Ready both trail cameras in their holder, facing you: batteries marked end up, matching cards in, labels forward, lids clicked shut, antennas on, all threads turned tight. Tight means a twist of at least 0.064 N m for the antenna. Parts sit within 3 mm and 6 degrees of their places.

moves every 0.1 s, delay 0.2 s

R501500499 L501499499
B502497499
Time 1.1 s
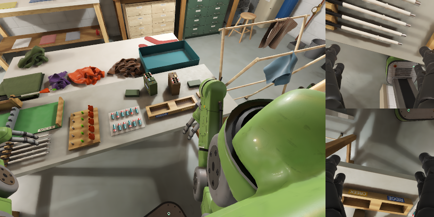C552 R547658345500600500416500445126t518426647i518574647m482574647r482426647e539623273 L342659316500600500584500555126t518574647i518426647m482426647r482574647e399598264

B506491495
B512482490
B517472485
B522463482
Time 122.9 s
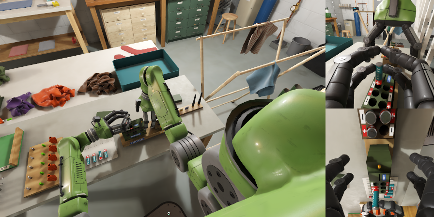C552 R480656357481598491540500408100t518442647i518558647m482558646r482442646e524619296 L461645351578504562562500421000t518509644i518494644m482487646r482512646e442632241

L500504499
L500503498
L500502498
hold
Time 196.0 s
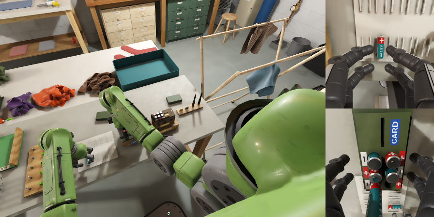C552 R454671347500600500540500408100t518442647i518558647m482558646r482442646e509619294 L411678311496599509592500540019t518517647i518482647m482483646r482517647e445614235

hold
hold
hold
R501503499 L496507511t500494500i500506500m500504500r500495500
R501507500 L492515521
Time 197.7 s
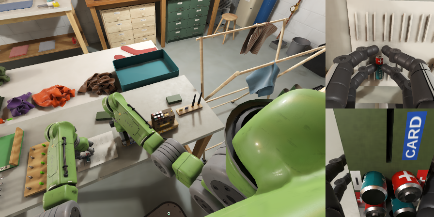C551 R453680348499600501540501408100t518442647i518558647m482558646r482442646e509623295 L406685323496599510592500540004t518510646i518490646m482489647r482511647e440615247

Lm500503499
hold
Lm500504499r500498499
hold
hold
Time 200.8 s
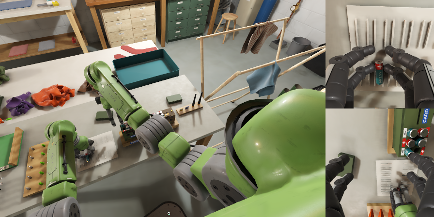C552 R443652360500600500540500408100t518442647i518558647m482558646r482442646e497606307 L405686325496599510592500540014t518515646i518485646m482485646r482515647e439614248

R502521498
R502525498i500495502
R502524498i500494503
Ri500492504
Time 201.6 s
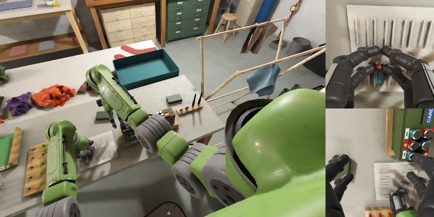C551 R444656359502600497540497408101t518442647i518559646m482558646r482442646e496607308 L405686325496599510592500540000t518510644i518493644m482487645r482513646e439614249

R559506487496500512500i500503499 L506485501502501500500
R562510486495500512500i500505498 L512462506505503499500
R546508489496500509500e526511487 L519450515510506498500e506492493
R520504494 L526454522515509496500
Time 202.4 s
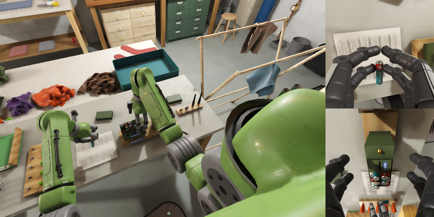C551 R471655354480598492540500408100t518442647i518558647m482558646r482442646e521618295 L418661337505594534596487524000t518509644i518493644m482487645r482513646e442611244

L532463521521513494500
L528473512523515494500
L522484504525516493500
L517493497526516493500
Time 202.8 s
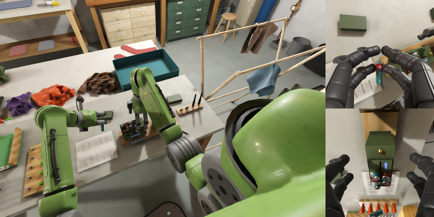C552 R471655353481598492540500408100t518442647i518558647m482558646r482442646e521618295 L432644348521579557597476499000t518509644i518493644m482487645r482513646e445610241

L513499492526517493500
L511503490525517493500
L511504489526516493500
L512505489526516493500
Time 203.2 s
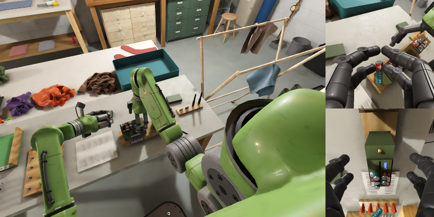C551 R471655354481598492540500408100t518442647i518558647m482558646r482442646e521618296 L441640348544551574590474465000t518509644i518493644m482487645r482513646e446619233

L512505489525516493500
L512505490525517493500
L515508494525516493500
L519511499523514494500
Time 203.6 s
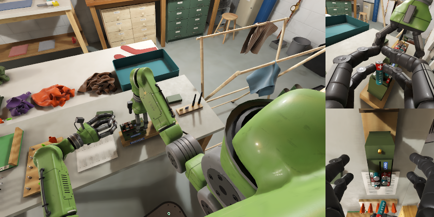C552 R471655354481598492540500408100t518442647i518558647m482558646r482442646e521618295 L446641343566516574576485436000t518509644i518493644m482487645r482513646e445627230

L516509501515510496500
L508504500506504498500
hold
hold
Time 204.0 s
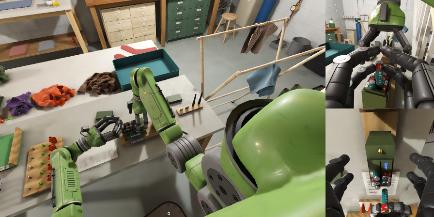C552 R472656353481598492540500408100t518442647i518558647m482558646r482442646e521618295 L453644342578492562562500422000t518509644i518493644m482487645r482513646e441630237

hold
hold
hold
L500502500501500500500
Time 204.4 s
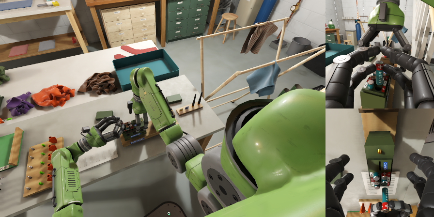C551 R471655354481598492540500408100t518442647i518558647m482558646r482442646e521618295 L453644342578491562562500422000t518509644i518493644m482487645r482513646e441630238

L500504500
L501505499501500499500
L501505499501500499500
L500504499501500500500
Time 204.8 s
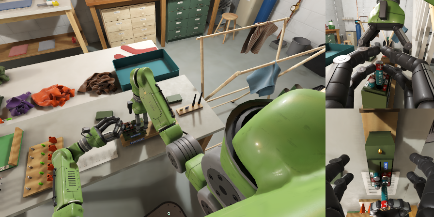C552 R471656353481598492540500408100t518442647i518558647m482558646r482442646e521618295 L453646343578490562562500422000t518509644i518493644m482487645r482513646e441631238

L500503499
L500503499
L501502499
hold
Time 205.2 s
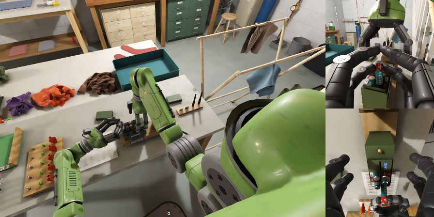C552 R471655354481598492540500408100t518442647i518558647m482558646r482442646e521618295 L453648343578489562562501422000t518509644i518493644m482487645r482513646e440631239

hold
L500500498
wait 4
L500500498
hold
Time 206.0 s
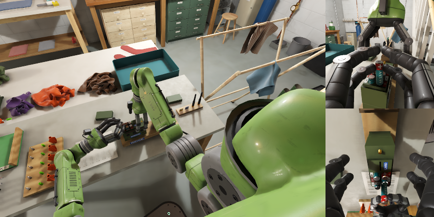C552 R471656354481598492540500408100t518442647i518558647m482558646r482442646e521618295 L453648343578489562562501422000t518509644i518493644m482487646r482513646e440631239

hold
L501500498
Lt500502501i500498501m500504499r500496499
Lt500505502i500493502m500499500r500501500
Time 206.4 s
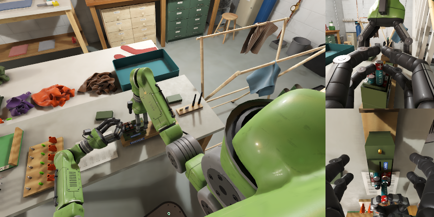C552 R471656354481598492540500408100t518442647i518558647m482558646r482442646e521618295 L453648342578489562562501422000t518509644i518493644m482487646r482513646e440631239

Lt500508502i500490503m500496501r500505501
hold
Lm500497501
hold
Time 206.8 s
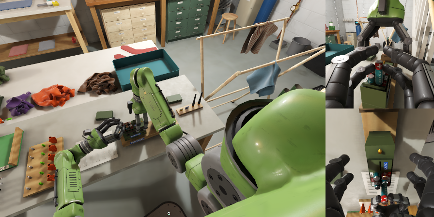C552 R471655354481598492540500408100t518442647i518558647m482558646r482442646e521618295 L453648342578489562562501422010t518514646i518488645m482485646r482514646e441631239

Li500498500m500499500
Li500499500
hold
L500499499
hold
L499499498
L492498494498500502500
L484497491495500506500
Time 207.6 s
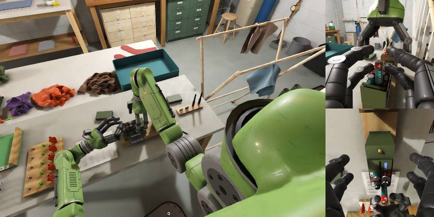C552 R471655354481598492540500408100t518442647i518558647m482558646r482442646e521618295 L453648342578490562562501422019t518518646i518483646m482482647r482517647e440631239

L484494498489500513500
L488492506483499520500
L490489510481499523500
L490490511480499524500
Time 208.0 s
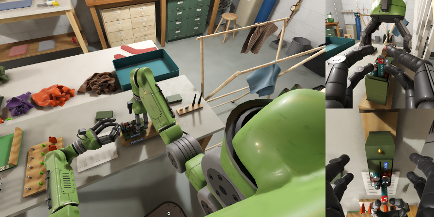C552 R471655354481598492540500408100t518442647i518558647m482558646r482442646e521618295 L448648341578503562562500422019t518518646i518483646m482482647r482517647e439629237

L489490512480498524500
L488491510479498524500
L486492507479498523500
L482493504480498523500
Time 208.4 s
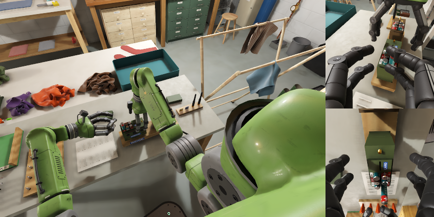C552 R471655354481598492540500408100t518442647i518558647m482558646r482442646e521618295 L443645345568547556564499423019t518518646i518483646m482482647r482517647e438621243

L474495496481499523500
R497502497500500499500 L465498487481499523500
R480513489503500493500 L457502477483499520500
R462525481505500488500 L452505470486499517500
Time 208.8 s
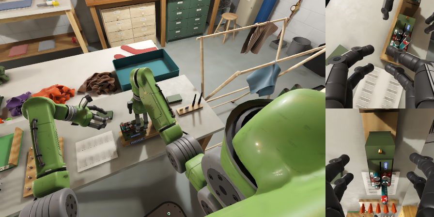C552 R471656353481598492540500408100t518442647i518558647m482558646r482442646e521618295 L433644346544582537566498425019t518518646i518483646m482482647r482517647e437609254

R459532479506500488500 L450507466487499515500
R467531482505500490500 L450508466486499515500
R482519490503500495500 L451508467487499515500
R496506497501500499500 L455508470488500514500
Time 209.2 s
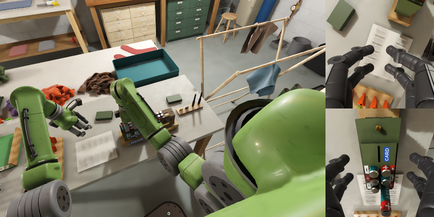C552 R459665348495600497540500408100t518442647i518558647m482558646r482442646e513621293 L412646334519597517568499427019t518518646i518483646m482482647r482517647e434603256

L475504482492500509500
L493501493
hold
R500499499
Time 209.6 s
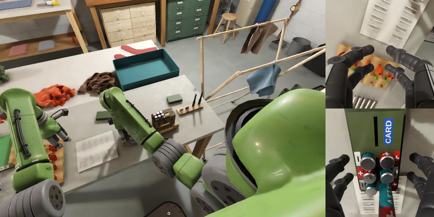C552 R455671345500600500540500408100t518442647i518558647m482558646r482442646e510622293 L394649322501600501569500428019t518518646i518483646m482482647r482517647e431602256

hold
hold
R501499499
R501498499 L502499500
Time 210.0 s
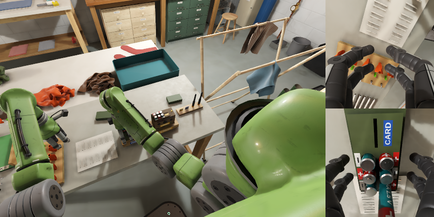C552 R455670345500600500540500408100t518442647i518558647m482558646r482442646e510622293 L394649322500600500569500428019t518518646i518483646m482482647r482517647e431602256

hold
hold
hold
R501503499
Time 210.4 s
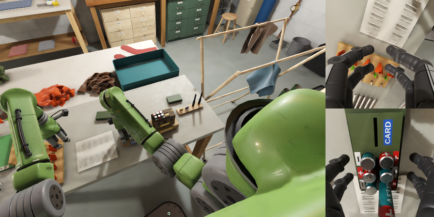C552 R455670345500600500540500408100t518442647i518558647m482558646r482442646e510622293 L394649322500600500569500428019t518518646i518483646m482482647r482517647e431602256

R501508498e500500501 Le499505502
R501509498
R501509497
R502515497
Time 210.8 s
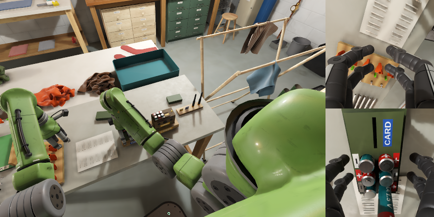C552 R455672345500600500540500408100t518442647i518558647m482558646r482442646e510622293 L394649322500600500569500428019t518518646i518483646m482482647r482517647e431603256

R503521498
R503525498
R503528497
R503522498
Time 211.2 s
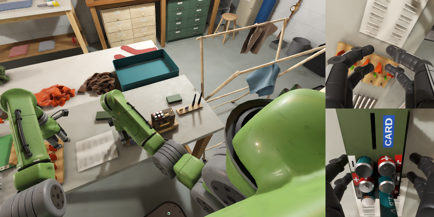C551 R454674346499600501540501408100t518442647i518558647m482558646r482442646e510623293 L394649323500600500569500428019t518518646i518483646m482482647r482517647e430603257

R504516497
hold
hold
R504518496
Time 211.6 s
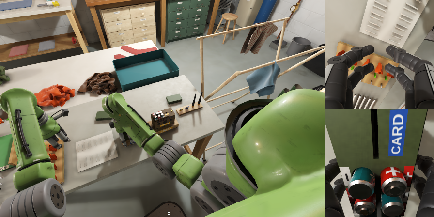C551 R454679346499600500540500408100t518442647i518558647m482558646r482442646e510625293 L394649323500600500569500428019t518518646i518483646m482482647r482517647e430603257

R504523497
R504521497 L500500500
R504511496
R504491496
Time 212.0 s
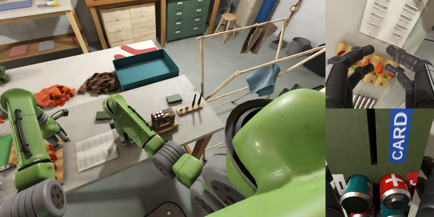C551 R454681346499600500540500408100t518442647i518558647m482558646r482442646e510625293 L394649323500600500569500428019t518518646i518483646m482482647r482517647e430603257

R503468497
R501450499
R501446499
R498447502
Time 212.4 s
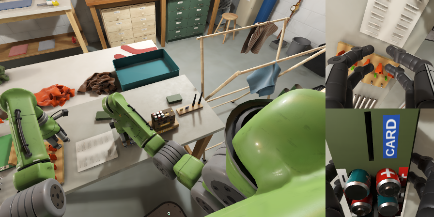C552 R455675345500600499540499408100t518442647i518558647m482558646r482442646e511624292 L394649322500600500569500428019t518518646i518483646m482482647r482517647e431603256

R492453508
R481474521
R473495531
R480507522
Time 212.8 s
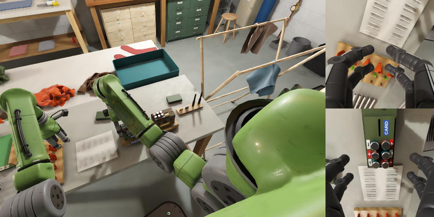C551 R453653347499600500540500408100t518442647i518558647m482558646r482442646e507613296 L394649322500600500569500428019t518518646i518483646m482482647r482517647e430603257

R493512507
R501513499
R504513497
R503519497
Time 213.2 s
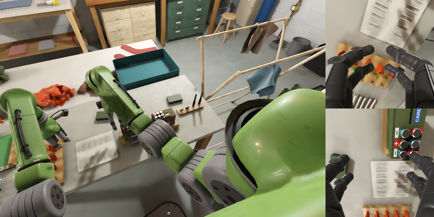C552 R446655355500600499540499408101t518442647i518559646m482558646r482442646e500609302 L394649322500600500569500428019t518518646i518483646m482482647r482517647e432603255

R502523498
R502522499i500496503
R503517498
R506497497i500492505
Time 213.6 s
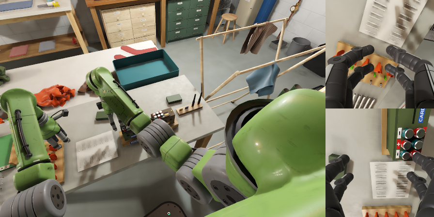C551 R444656357501600498540498408104t518442647i518562644m482558646r482442646e498609306 L394649323500600501569500428019t518518646i518483646m482482647r482517647e430604258

R511479496504501504500i500491505
R530481496502501509500i500495502
R551496494498500512500i500500499
R561508494496500513500i500502499
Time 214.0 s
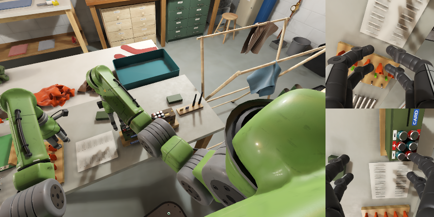C552 R447653355501600497540497408099t518442647i518557647m482558646r482442646e501608303 L394649322501600500569500428019t518518646i518483646m482482647r482517647e431603256

R556511496496500512500
R534508498497500507500
R510503499
hold
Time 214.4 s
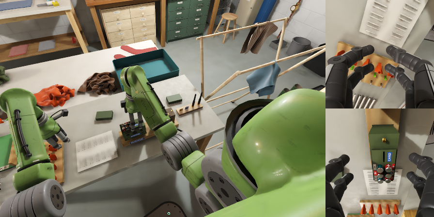C551 R469654354483598493540501408099t518442647i518557647m482558646r482442646e519617296 L394649322500600500569500428019t518518646i518483646m482482647r482517647e430603256

hold
R501499498500500500500
R502499498
R505490500501500498500t500506500i500496500m500494500r500506500
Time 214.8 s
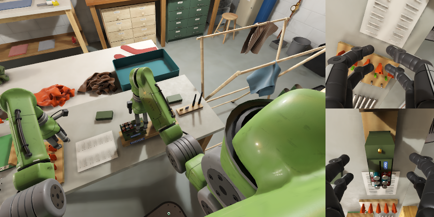C552 R472655353481598492540500408099t518442647i518557647m482558646r482442646e521618295 L394649322500600500569500428019t518518646i518483646m482482647r482517647e431603256

R511475503502500495500t500511500i500490500m500488500r500512500
R522471509505500488500t500511500i500489500m500488500r500512500
R537479515509500479500t500508499i500489499m500488500r500512500 L500500499
R548487519511500475500i500489499m500488500r500512500
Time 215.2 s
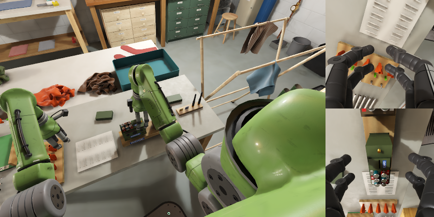C552 R474650354484599493540500408091t518447647i518554647m482553646r482447646e520614295 L394649322500600500569500428019t518518646i518483646m482482647r482517647e430603256

R552491523510500475500t500504500i500488500m500488500r500512500
R552494526509500477500t500505500i500488500m500488500r500512500
R551497529508500480500t500507500i500488500m500488500r500512500
R551498531508500482500t500510500i500488500m500488500r500512500
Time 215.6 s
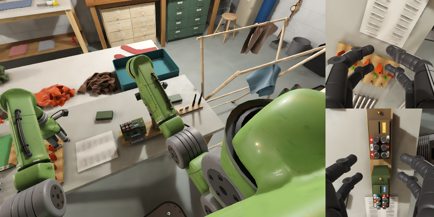C552 R494643363517598508539500408069t518455646i518540646m482539646r482461646e521604295 L394649322500600500569500428019t518518646i518483646m482482647r482517647e431603256

R550499532508500484500t500512500i500488500m500488500r500512500
R549504531507500485500t500512500i500488500m500488500r500512500
R546513531506500485500t500512500i500489500m500493500r500510500
R536527528505499488500t500512500i500495500m500495500r500505500
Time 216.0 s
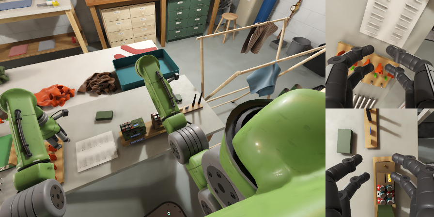C552 R516642377542589518539500408044t518466646i518526647m482525647r482475647e522605298 L394649322500600500569500428019t518518646i518483646m482482647r482517647e431603256

R522543522504499493500t500511500i500495500m500496500r500503500
R512554517t500502499i500495498m500494498r500506498e501519507 Le499499501
R506558514t500501500i500498500m500498500r500501500
R503546509t500501500i500499500m500499500r500501500
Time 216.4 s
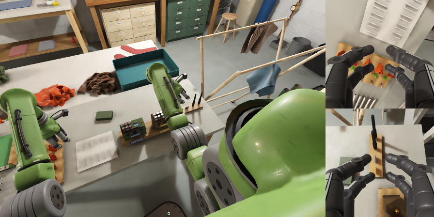C552 R532653389556580523539499408020t518481646i518517647m482517647r482484647e524613303 L394649322500600500569500428019t518518646i518483646m482482647r482517647e430603256

R501522503t500506499i500496499m500496499r500504499
Rt500501500i500500501m500501500r500499500
Rt500500501i500499500m500499500r500501500
Rt500502500i500495499m500495499r500504499
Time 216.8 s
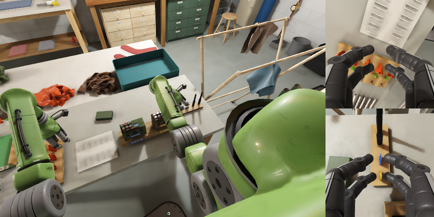C552 R534672394557579524539499408015t518483646i518514646m482514646r482486646e524618305 L394649322500600500569500428019t518518646i518483646m482482647r482517647e431603256

R500505498t500501500i500499499m500499500r500501500
R499514496t500501500i500502501m500502501r500497501
R498517496501500500500i500504501
R499515497
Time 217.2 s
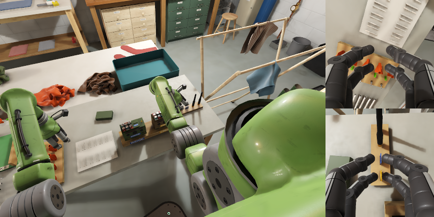C552 R533672394556579524540500408009t518485646i518511645m482511645r482489645e524619306 L394649322500600500569500428019t518518646i518483646m482482647r482517647e431603256

R500510499
Rm500501500
hold
hold
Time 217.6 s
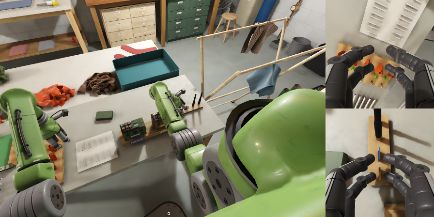C552 R533679393556579525540500408013t518485646i518514646m482514647r482485647e524621305 L394649322500600500569500428019t518518646i518483646m482482647r482517647e431603256

R500499498500501500500t500505500i500495500m500495500r500505500
R500499499
Rt500505500m500495500r500505500
Rt500505500i500495500m500495500r500506500
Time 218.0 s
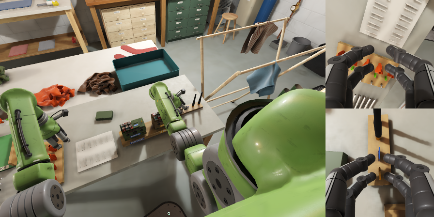C552 R533679393557579524539500408010t518487647i518513647m482513647r482487647e524621305 L394649322500600500569500428019t518518646i518483646m482482647r482517647e431603256

Rt500505500i500495500m500495500r500505500
Rt500505500i500495500m500495500r500506500
Rt500501499i500498498m500497498r500503498
Rt500504497i500493496m500492495r500508495
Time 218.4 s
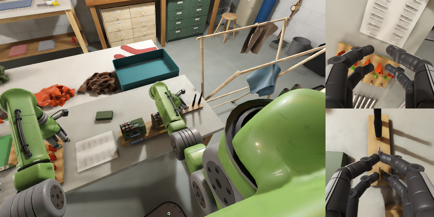C552 R533679393557579524539500408000t518493647i518508647m482508647r482492647e524621305 L394649322500600500569500428019t518518646i518483646m482482647r482517647e431603256

Rt500502498i500496497m500495497r500505497
R500498499i500497499
R500488498i500497499
R500477498
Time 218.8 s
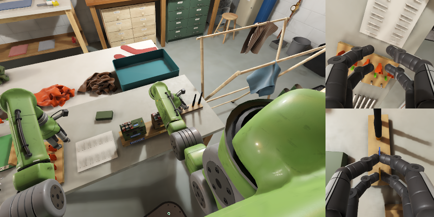C552 R533679393557579524539500408000t518494646i518506646m482507646r482493646e524621305 L394649322500600500569500428019t518518646i518483646m482482647r482517647e431603256

R499463495
R498452492
R498446490
R495446487
